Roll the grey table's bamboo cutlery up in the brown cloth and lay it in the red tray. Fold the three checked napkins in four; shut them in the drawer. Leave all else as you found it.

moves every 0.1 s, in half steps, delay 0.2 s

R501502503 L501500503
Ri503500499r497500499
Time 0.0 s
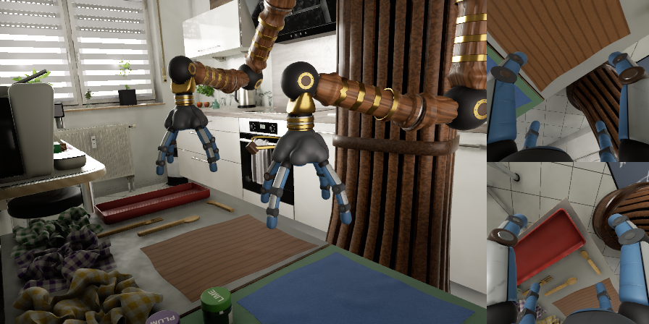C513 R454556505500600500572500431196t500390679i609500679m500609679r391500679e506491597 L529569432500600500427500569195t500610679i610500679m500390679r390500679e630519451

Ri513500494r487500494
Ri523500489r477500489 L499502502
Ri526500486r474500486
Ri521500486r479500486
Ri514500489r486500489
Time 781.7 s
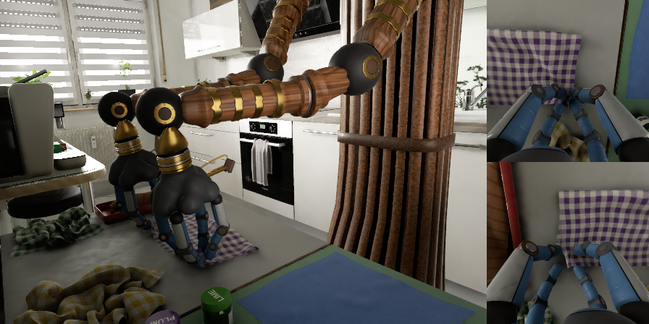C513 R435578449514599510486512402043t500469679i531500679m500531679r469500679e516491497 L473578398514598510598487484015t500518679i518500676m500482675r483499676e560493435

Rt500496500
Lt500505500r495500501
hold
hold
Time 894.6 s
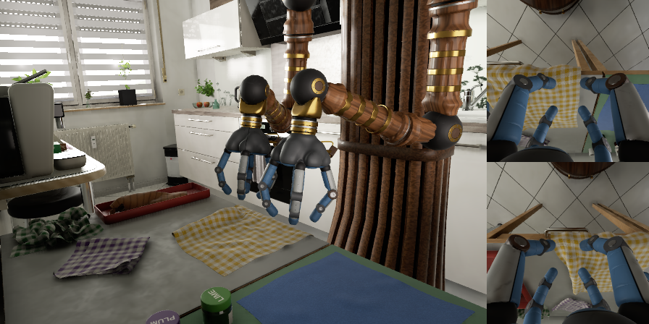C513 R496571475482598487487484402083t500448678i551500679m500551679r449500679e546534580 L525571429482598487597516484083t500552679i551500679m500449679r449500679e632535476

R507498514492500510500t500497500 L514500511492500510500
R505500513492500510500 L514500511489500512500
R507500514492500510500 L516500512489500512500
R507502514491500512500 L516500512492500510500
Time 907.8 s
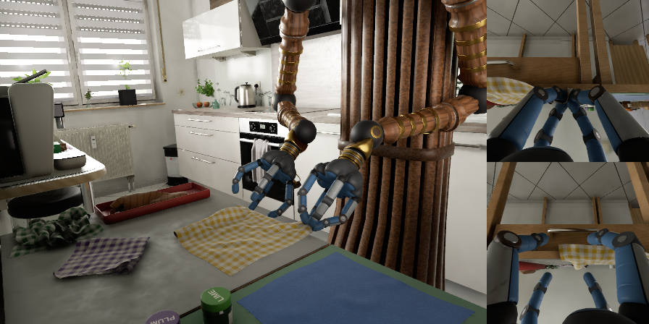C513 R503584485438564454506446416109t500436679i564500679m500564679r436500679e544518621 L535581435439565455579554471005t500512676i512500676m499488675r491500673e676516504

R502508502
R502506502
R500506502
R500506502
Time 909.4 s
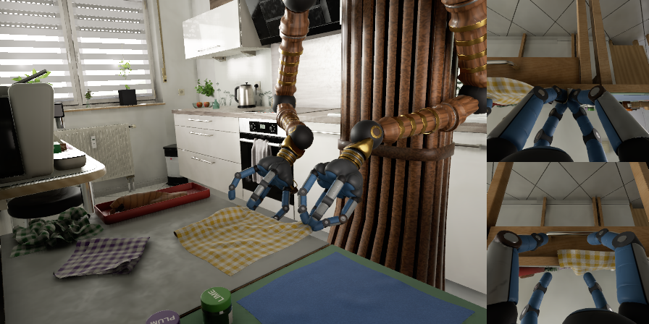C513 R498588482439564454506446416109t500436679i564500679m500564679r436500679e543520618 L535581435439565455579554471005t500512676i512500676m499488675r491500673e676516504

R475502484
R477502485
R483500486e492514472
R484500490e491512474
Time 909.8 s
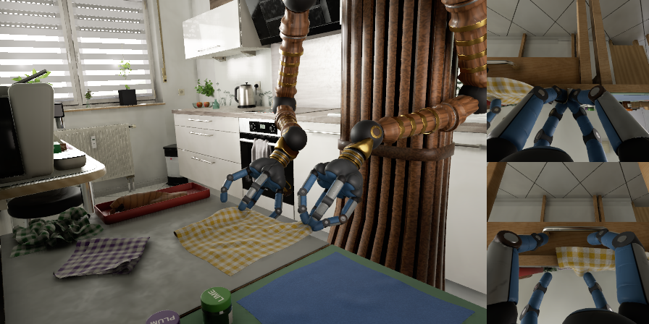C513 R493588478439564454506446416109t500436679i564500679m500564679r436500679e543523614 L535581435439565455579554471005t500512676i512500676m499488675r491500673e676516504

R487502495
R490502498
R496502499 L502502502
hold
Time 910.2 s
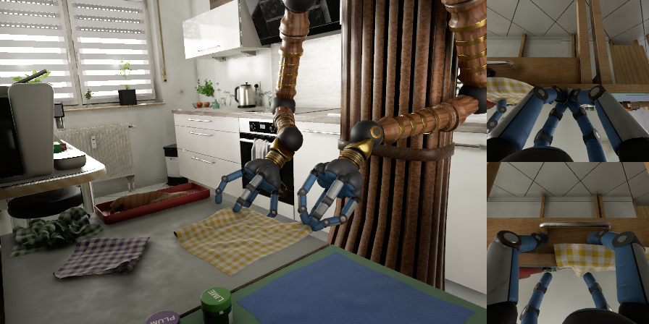C513 R490588476439564454506446416109t500436679i564500679m500564679r436500679e542523612 L535581435439565455579554471005t500512676i512500676m499488675r491500673e676516504

hold
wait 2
R502498502t500503500i497500500m500497500r503500500
R502494500t500503499i495500499m500495499r504500499
R503494503t500502500i498500500m500498500r502500500
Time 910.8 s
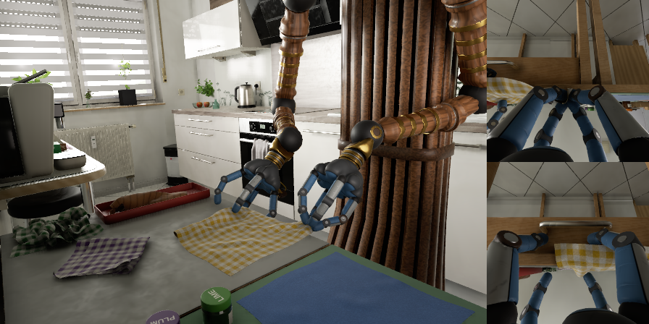C513 R490588476439564454506446416108t500436679i564500679m500564679r436500679e542524612 L535581435439565455579554471005t500512676i512500676m499488675r491500673e676516504

R505494505t500505500i495500500m500495500r504500500
R505494505m500495500r504500500
R505494505t500505500i495500500r504500500
R507496508t500505500i495500500m500495500r504500500
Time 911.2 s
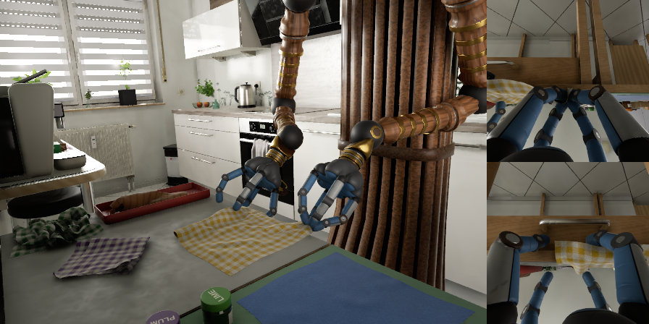C513 R490586476439564454506446416099t500441679i559500679m500559679r440500678e542523612 L535581435439565455579554471005t500512676i512500676m499488675r491500673e676516504

R508498510t500505500i495500500m500495500r504500500
R510500510t500504500i495500500m500495500r504500500
R512500511t500505500i495500500m500495500r504500500
R510498510i496500500m500496500r504500500
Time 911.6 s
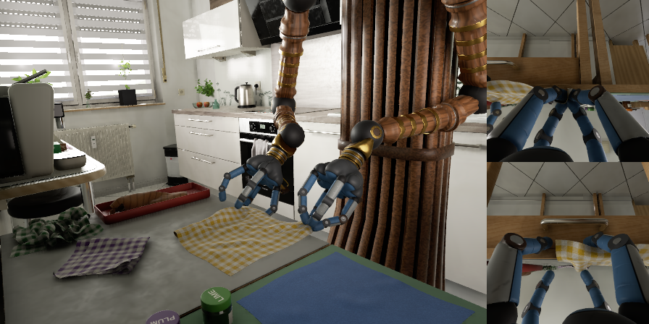C513 R492585477439564454506446416086t500447679i553500679m500553679r445500678e542523613 L535581435439565455579554471005t500512676i512500676m499488675r491500673e676516504

R507496508t500505500i495500500m500495500r504500500
R507494506r504500500
R507494506t500505500i495500500m500495500r504500501
R507496508i496500500r504500501
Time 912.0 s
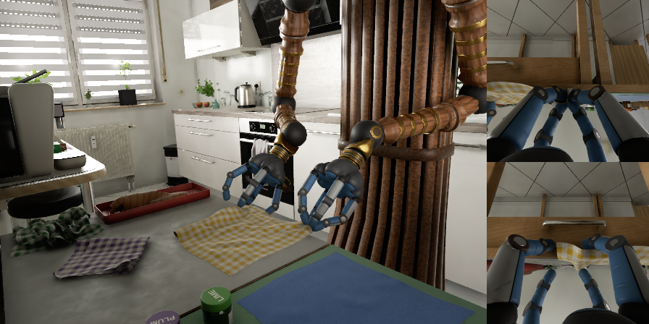C513 R494584479439564454506446416075t500453679i548500679m500548679r450500678e542522615 L535581435439565455579554471005t500512676i512500676m499488675r491500673e676516504

R505498507t500505500i495500500m500495500r504500500
R505498505t500503500r505500500
Rt500505500i495500500m500495500r505500500
R503500505t500503500r505500500
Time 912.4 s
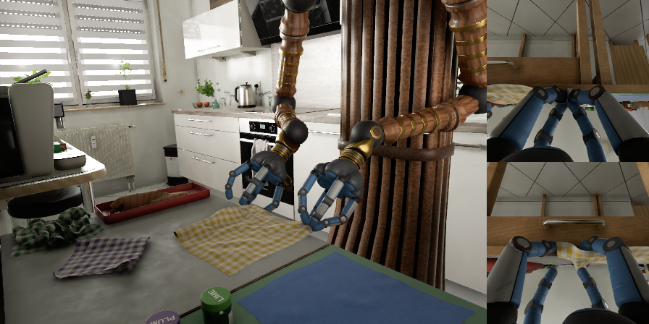C513 R495583479439564454506446416065t500458679i542500679m500543679r454500679e542521616 L535581435439565455579554471005t500512676i512500676m499488675r491500673e676516504

R503500505t500504500i495500500m500495500r505500500
R503498505r505500500
R503498505t500505500i495500500m500495500r505500500
R503498505r505500500
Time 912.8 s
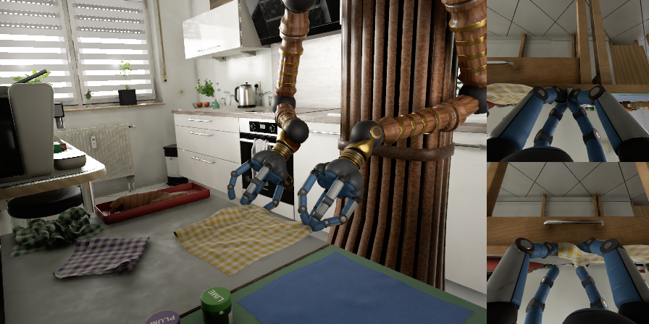C513 R496582480439564454506446416055t500463679i537500679m500538679r460500679e543521616 L535581435439565455579554471005t500512676i512500676m499488675r491500673e676516504

R503500505t500502499i496500499m500496499r504500499
R503500505t500507497i489500496m500489496r511500496
R503498505t500511496i483500493m500483493r517500493
R503500505t500511496i485500493m500485493r516500493
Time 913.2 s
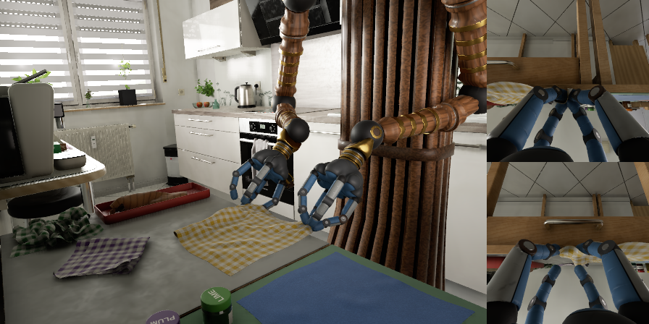C513 R496582480439564454506446416046t500467678i533500678m500533678r466500678e543521617 L535581435439565455579554471005t500512676i512500676m499488675r491500673e676516504

R503500505i490500496m500490496e495506487
R503500505t500504498r505500498e492506488
R503500505i497500500m500497500r503500500 Le488506498
R503500505t500502500
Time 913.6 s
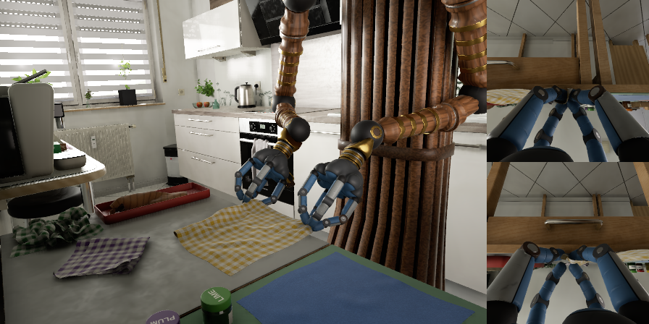C513 R497581481439564454506446416018t500479674i516500671m500516671r483500671e542520618 L535581435439565455579554471005t500512676i512500676m499488675r491500673e676516504

R505500505t500502500i498500500m500498500r502500500
Rt500502500i498500499m500498499
R503502503t500502500i497500499m500497499r502500499
R503502505t500502500r502500500
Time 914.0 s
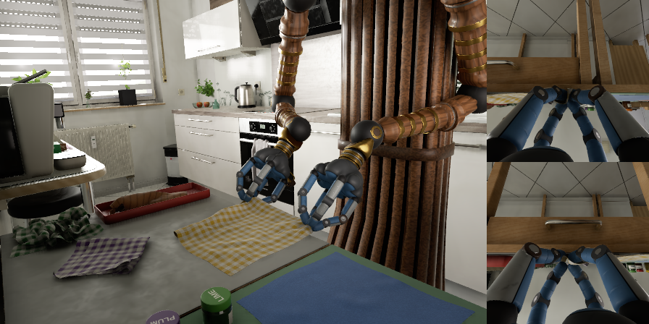C513 R498581481439564454506446416013t500482673i514500672m500514672r486500671e542520618 L535581435439565455579554471005t500512676i512500676m499488675r491500673e675516505

R505502505t500502500r502500500
Rt500502500i497500499m501497499r502500500
R503502505t500502500r503500499
R503502505i496500499m501496499
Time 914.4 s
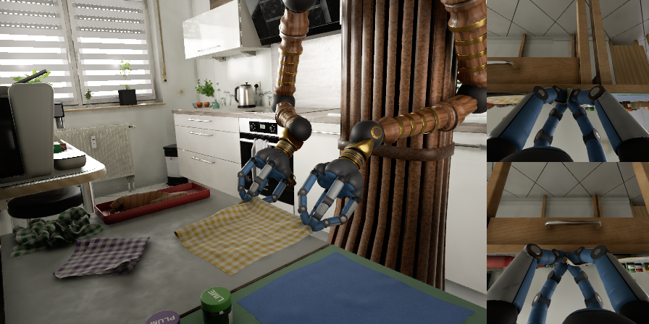C513 R498581482438564454506446416010t500484674i513500672m499513672r487500672e542520618 L535581435439565455579554471005t500512676i512500676m499488675r491500673e675516505

R503502505t500502499
R503502505t500503499i495501498m501495498r503501499
R503502505
hold
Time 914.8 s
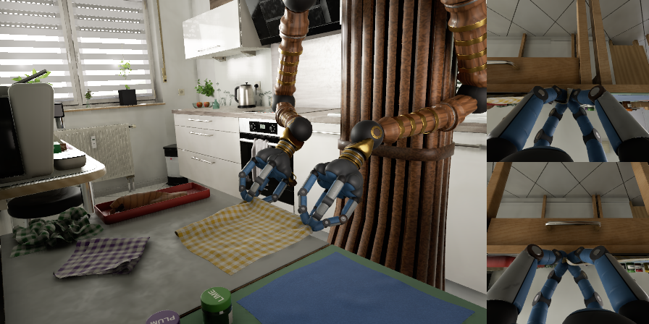C513 R499581482439564454506446416009t500484674i513499672m499513672r489499671e542520619 L535581435439565455579554471004t500512676i512500676m499488675r491500673e675516505

R502502502t500504499i495500498m501495498
Ri494500498m501494498
Rt500504498r503500499
Rt500505498i493500497m501493497r504500499
hold
Rm501493496 L500500502
R500492502500502498500t500506497i492500496m501492496r504500498 L498492502500500498500
R498482502503500497500 L496482499501500496500
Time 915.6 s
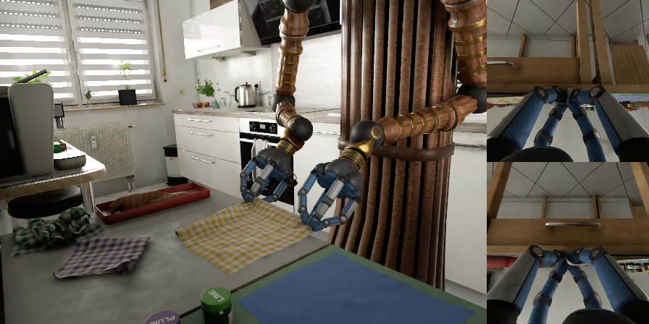C513 R499581482439564454506446416008t500485676i512500674m499512674r490500672e542520619 L535581435439565455579554471004t500512676i512500676m499488675r491500673e675516505

R494472499505500495500 L493470496503500495500
R493462496506500491500r504500498 L487460493506500491500
R488454491506500489500 L484452490506500489500
R484450488506500491500e493522458 L480450488506500491500
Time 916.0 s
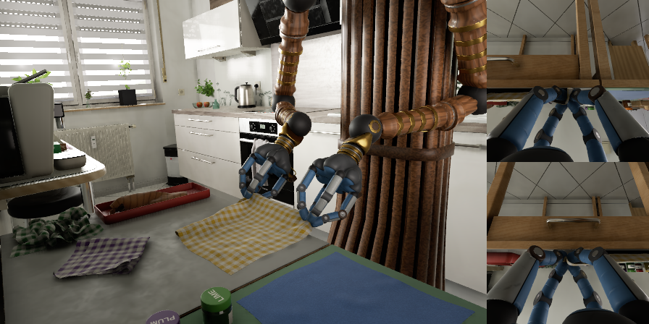C513 R498576482441568456504448415008t500485676i512500674m499512674r491500672e542520618 L534576434441568456581552472004t500512676i512500676m499488675r491500673e673518502

R479450485506502491500t500507497e492526449 L477450483508500491500
R475450482506502491500 L474450480506500491500
R472452478506500493500i491500495m501491495r505500498 L470450477506500491500
R470454477506500493500t500507496 L470452477506500491500
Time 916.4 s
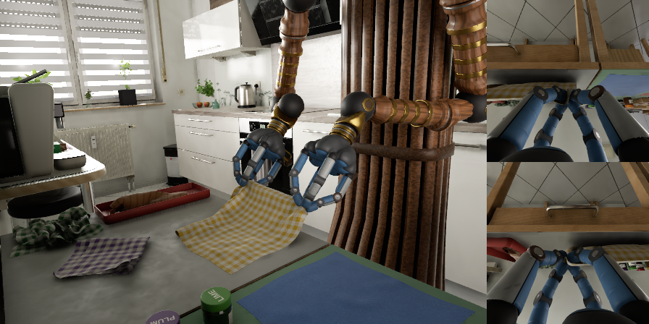C513 R495566479445574460500452412008t500485676i512500674m499512674r491500672e541523613 L530566431445573459584548474005t500512676i512500676m499488675r491500673e667523497

R469454475506500493500m501490495 L470454477506500491500
R467454475506500493500i490500495 L468456477506500491500
R468454477506502493500r506501497 L469454475506500493500
R470454477505502495500 L470454475504500493500
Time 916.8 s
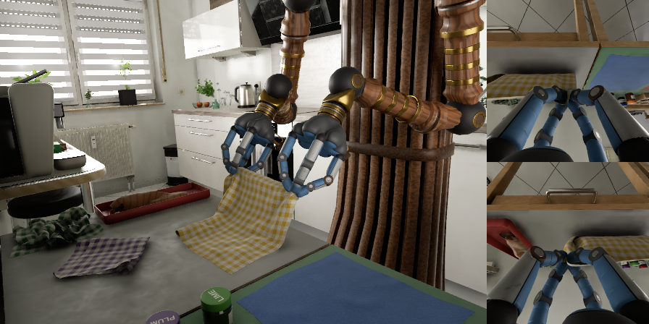C513 R489556473450579463497456410007t500486676i512500674m499513675r491499673e542528600 L524555426450579463587544476005t500512676i512500676m499488675r491500673e653530489

R470456477505500495500m501490494 L470456477503500495500
R468458477503500495500 L468456477503500495500
R468458477503502497500t500508496 L467456475505500495500
R468458477505502497500 L467456475505500495500
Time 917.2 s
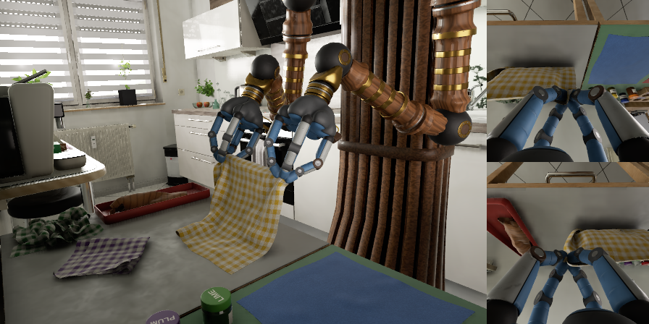C513 R482545468455583467495460408007t500485676i512500675m499512675r491499673e545533582 L517545420454582466589540478005t500512676i512500676m499488675r491500673e637534478

R467458475505500495500 L469458475503500495500
R467458475503500495500 L467458475503500495500
R466458476503502497500i489500494m501489494 L467460475503500495500
R466460476503502497500 L467460475503500495500
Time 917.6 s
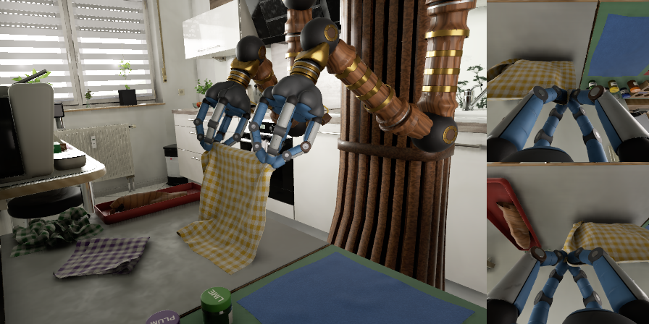C513 R474536462458586469493463407007t500486677i512500675m499512675r491500673e547535559 L510535414458585469590537479005t500512676i512500676m499488675r491500673e621535467

R465460474503500497500 L464460476503500495500
R465460474503500497500e501468382 L465460474503500495500
R464462476r506500497 L465462474503500497500
R467464475502500498500 L465462474502500498500
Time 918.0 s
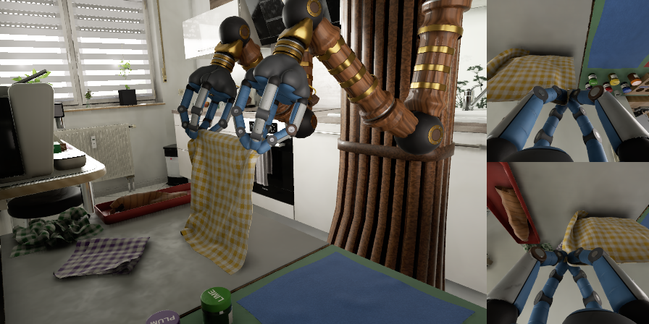C513 R467526455462588471492466406007t500486677i512500675m499512675r491500673e548532536 L502526407461588471592534480005t500512676i512500676m499488675r491500673e605533455

R464464476502500498500 L464462476502500498500r507500496
R464466476502502498500r507500496 L464464476
R475476484 L475476484500500498500
R487486493 L487486493
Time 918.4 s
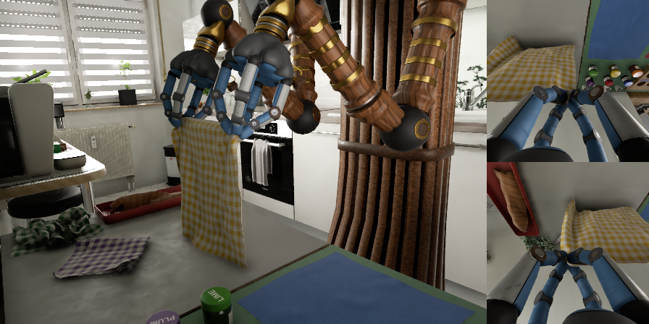C513 R458518449464589473491468406007t500486677i512500675m499512675r491500673e546525517 L494518401464589473593532481005t500512676i512500676m499488675r491500673e591528445

R494492499 L492492498e482492496
R494494499 L493488496e475494513
R492494498 L491488496e466492527
R493494496 L492494498e463492537
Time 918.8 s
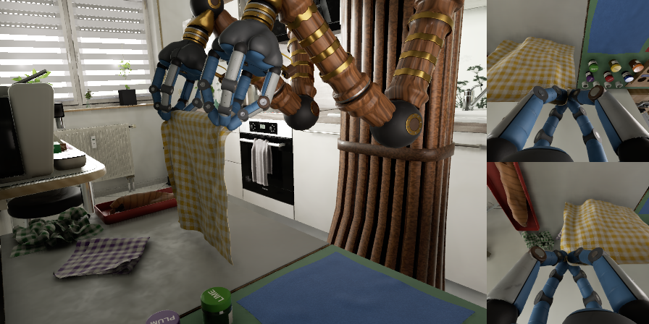C513 R454514446464590474490469405007t500486677i512500675m499512675r491500673e544521510 L490514397465590473593531481005t500512676i512500676m499488675r491500673e585524441

R493494496 L494498499e467492532
R492494498500500498500 L492496498e469490520
R492492498 L493492496e471486512
R487488493 L487488493500500498500e460480514
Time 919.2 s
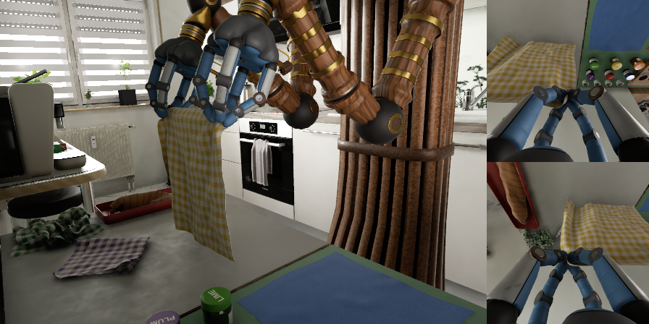C513 R453512444464590474490469405007t500486677i512500675m499512675r491500673e543520507 L488512396464590474593532481005t500512676i512500676m499488675r491500673e579524449

R479482485 L478480487e443470517
R475480484500500498500 L476480487e444470513
R480484490 L482484490498500498500e456474503
R491490496 L489490496
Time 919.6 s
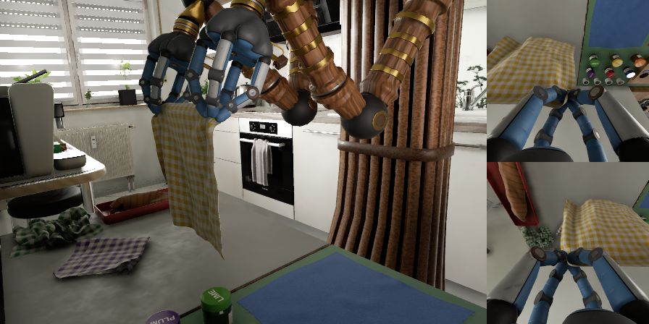C513 R449509442465590474490469405007t500486677i512500675m499512675r491500673e540516502 L485509394465590475593531481005t500512676i512500676m498488675r491500673e570520454

R498496502
hold
hold
hold
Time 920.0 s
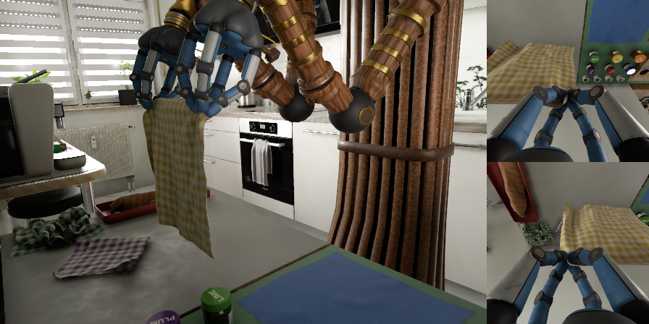C513 R446507440466590475490470405007t500486677i512500675m499512675r491500673e538514498 L482507392466591474594530481005t500512676i512500676m498488675r491500673e565517456

hold
hold
hold
hold
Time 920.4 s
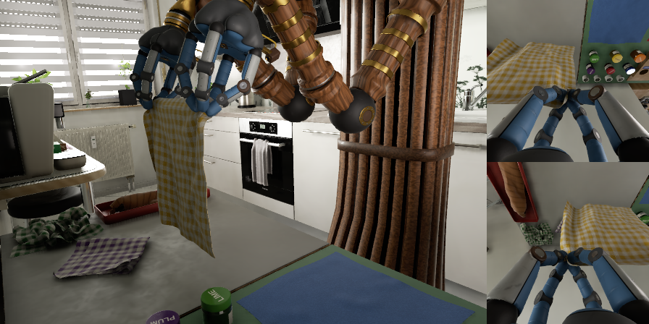C513 R446507440465590475490470405007t500486677i512500675m499512675r491500673e538514498 L482507392466590474594530481005t500512676i512500676m498488675r491500673e565517456

hold
hold
hold
hold
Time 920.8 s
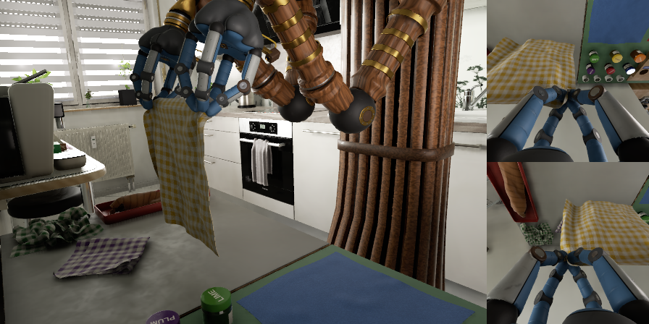C513 R446507440465590475490470405007t500486677i512500675m499512675r491500673e538514498 L482507392466590474593530481005t500512676i512500676m498488675r491500673e565517456

hold
hold
hold
hold
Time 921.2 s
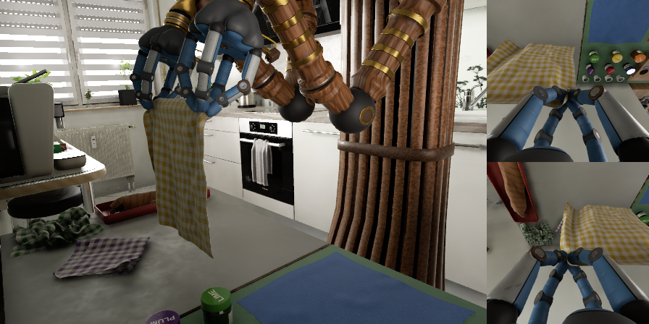C513 R446507440465590475490470405007t500486677i512500675m499512675r491500673e538514498 L482507392466590474593530481005t500512676i512500676m498488675r491500673e565517456

hold
hold
hold
hold
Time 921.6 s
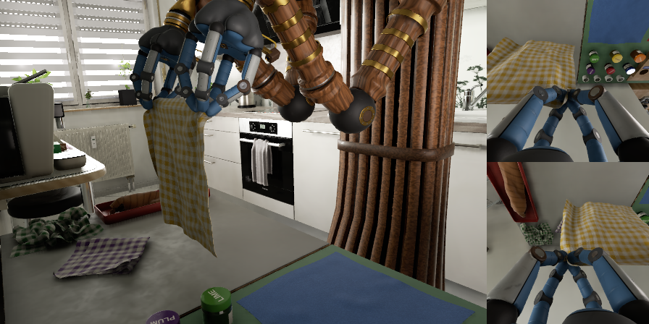C513 R446507440465590475490470405007t500486677i512500675m499512675r491500673e538514498 L482507392466590474593530481005t500512676i512500676m498488675r491500673e565517456

hold
hold
hold
hold
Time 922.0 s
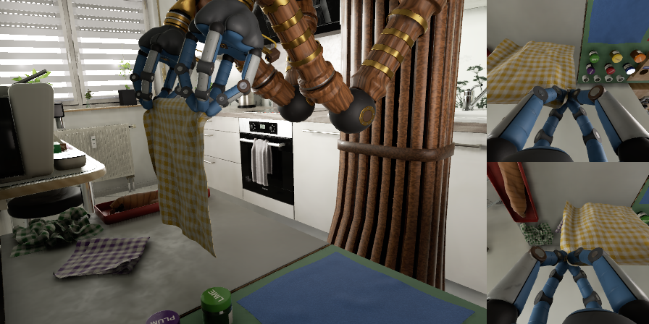C513 R446507440465590475490470405007t500486677i512500675m499512675r491500673e538514498 L482507392466590474593530481005t500512676i512500676m498488675r491500673e565517456

hold
R507502508 L507500506
R514504513500500502500 L514502511500500502500
R521506519 L521504519499500504500
R528506524497498503500 L528506524497500503500
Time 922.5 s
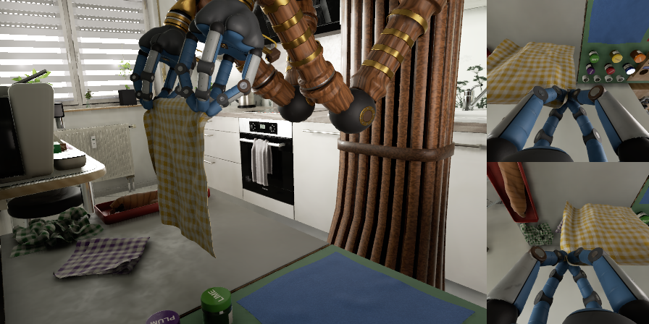C513 R447507440465590475490470405007t500486677i512500675m499512675r491500673e539514499 L482507392466590474594530481005t500512676i512500676m498488675r491500673e566517456

R533508527497498505500 L535508526495500503500
R537510530497500505500 L539510529497500505500
R538510531495500505500 L538510531497500505500
R538510531e521520535 L537510530497500505500
